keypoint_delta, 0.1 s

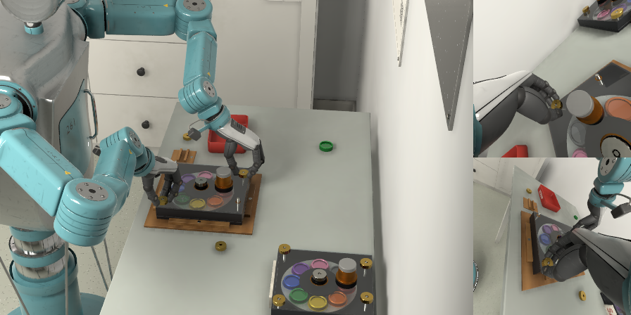R -178 1091 1422, 0 100 0, 72 0 70, 16, tips 15 31 124, 24 62 125, 6 61 125. L 7 1092 1526, -1 100 0, -100 -1 6, 15, tips 14 -31 124, 24 -62 125, 6 -61 125. Base. Camera 1150, 0 57 82, 100 1 0

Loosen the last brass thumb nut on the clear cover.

R501500500510499511489499490t502520493i498491497m499491496 L501499499517500491484500513t503481494i499509497m500508496 B500500500
